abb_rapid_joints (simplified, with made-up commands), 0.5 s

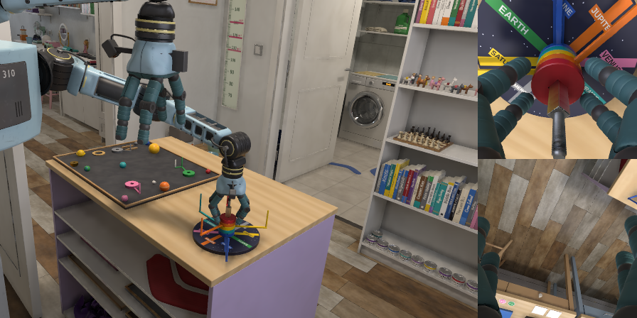R joints 128 4 -124 44 -44 100 122, 563 -93 1219, 0 0 -100, 0 100 0, 112, tips 19 -66 131, 19 66 131, -19 66 131, -19 -66 131. L joints 68 36 -76 55 -106 81 -141, 587 308 848, -1 1 -100, -94 -34 0, 45, tips 19 31 131, 19 -30 131, -19 -31 131, -19 30 130. Torso joints 725. Base. Camera 867 -644 1400, -25 90 -35, 95 30 9
T_ROB_R: MoveAbsJ [128.1,4.1,-124.0,43.6,-43.5,99.6,121.7], v10, fine, tool0;
T_ROB_R: g_MoveTo 111.7;
T_ROB_R: Set_thumb [18.6,-65.8,131.2];
T_ROB_R: Set_index [18.6,65.7,131.2];
T_ROB_R: Set_middle [-18.6,65.7,131.2];
T_ROB_R: Set_ring [-18.6,-65.7,131.2];
T_ROB_L: MoveAbsJ [67.7,35.8,-76.0,55.3,-105.9,80.7,-141.4], v10, fine, tool0;
T_ROB_L: g_MoveTo 44.9;
T_ROB_L: Set_thumb [18.8,30.9,130.9];
T_ROB_L: Set_index [18.6,-30.2,130.9];
T_ROB_L: Set_middle [-18.6,-30.7,130.5];
T_ROB_L: Set_ring [-18.6,30.1,130.4];
Set_torso [724.7];
Set_base [0.0,0.0,0.0];

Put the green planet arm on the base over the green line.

T_ROB_L: MoveAbsJ [74.1,40.4,-74.2,63.5,-103.8,89.8,-138.7], v150, fine, tool0;
T_ROB_L: g_MoveTo 45.9;
T_ROB_L: Set_thumb [18.8,31.4,131.2];
T_ROB_L: Set_index [18.6,-31.1,131.3];
T_ROB_L: Set_middle [-18.6,-30.9,131.4];
T_ROB_L: Set_ring [-18.6,31.4,131.4];
Set_base [-0.1,0.0,0.0];
